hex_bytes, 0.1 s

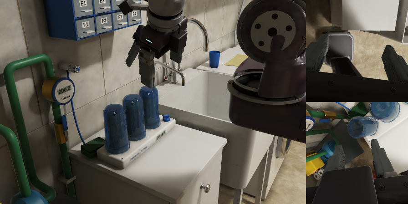R -60 288 936, -49 86 15, 81 38 45, 48. L 15 211 645, -4 90 43, 65 -30 70, 94. Camera 655, -1 42 91, 100 3 0

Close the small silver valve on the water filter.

80B7A185D8718697557CC800800800800800800000
